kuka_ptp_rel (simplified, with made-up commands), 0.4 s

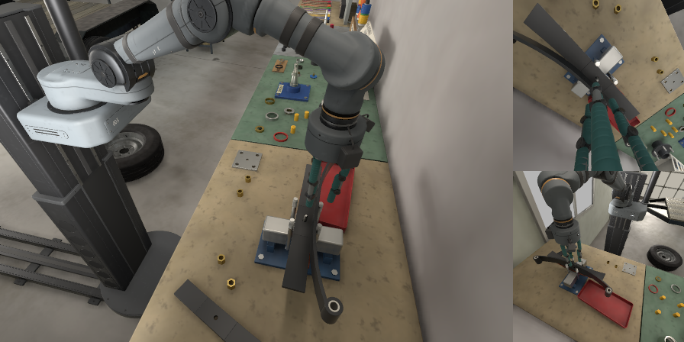R joints 1 11 55 56 -22 83 56, 688 -99 214, -1 3 -100, -100 5 1, 44. Torso joints 886. Base. Camera 633 -539 669, -14 72 -68, 98 21 2

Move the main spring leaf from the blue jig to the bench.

PTP_REL {A1 0.17, A2 -0.22, A3 0.50, A4 -0.72, A5 -0.12, A6 0.44, A7 0.05}
GRIP(40.9)
